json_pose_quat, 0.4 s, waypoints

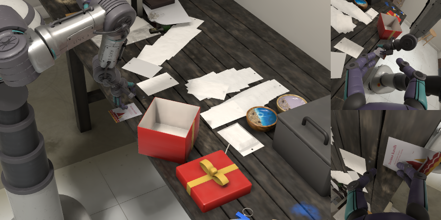R 328 -30 32, 44 15 -89, -84 -29 -47, 33, tips 0 -21 96, 8 23 97, -8 23 97. L 308 96 235, 14 -80 -59, -85 -40 34, 34, tips 0 23 96, 8 -22 97, -8 -22 97. Camera -93 -1057 915, 36 68 -64, 89 -47 0
{"right": {"position": [0.328, -0.030, 0.032], "rotation": [0.195, -0.789, 0.565, -0.140], "gripper": 0.033, "thumb": [0.000, -0.021, 0.096], "index": [0.008, 0.023, 0.097], "middle": [-0.008, 0.023, 0.097]}, "left": {"position": [0.308, 0.096, 0.235], "rotation": [0.360, 0.789, -0.413, 0.276], "gripper": 0.034, "thumb": [0.000, 0.023, 0.096], "index": [0.008, -0.022, 0.097], "middle": [-0.008, -0.022, 0.097]}}

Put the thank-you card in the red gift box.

{"right": {"position": [0.311, -0.033, 0.033], "rotation": [0.244, -0.780, 0.550, -0.174], "gripper": 0.027, "thumb": [0.000, -0.017, 0.095], "index": [0.008, 0.018, 0.096], "middle": [-0.008, 0.018, 0.096]}, "left": {"index": [0.008, -0.023, 0.097], "middle": [-0.008, -0.023, 0.097]}}
